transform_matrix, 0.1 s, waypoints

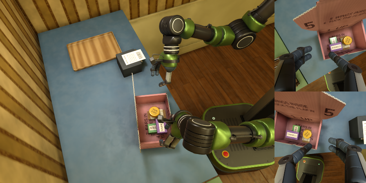R 625 -79 190, 32 7 -95, 27 -96 2, 44, tips 0 -31 145, 12 30 146, -12 30 146. L 637 177 194, 33 -8 -94, -33 -94 -3, 44, tips 0 31 146, 12 -30 147, -12 -31 147. Base. Camera 749 418 921, -3 -52 -86, -99 11 -3
right matrix: 0.910 0.267 0.318 0.625 0.257 -0.964 0.072 -0.079 0.326 0.016 -0.945 0.190; gripper: 0.044; thumb: 0.000 -0.031 0.145; index: 0.012 0.030 0.146; middle: -0.012 0.030 0.146
left matrix: 0.885 -0.330 0.327 0.637 -0.322 -0.943 -0.082 0.177 0.335 -0.033 -0.941 0.194; gripper: 0.044; thumb: 0.000 0.031 0.146; index: 0.012 -0.030 0.147; middle: -0.012 -0.031 0.147
base: 0.000 0.000 0.000

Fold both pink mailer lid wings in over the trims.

right matrix: 0.778 0.471 0.415 0.681 0.487 -0.870 0.076 -0.077 0.397 0.143 -0.907 0.215; middle: -0.012 0.031 0.147
left matrix: 0.752 -0.509 0.419 0.694 -0.526 -0.846 -0.085 0.180 0.398 -0.156 -0.904 0.209; index: 0.012 -0.031 0.147
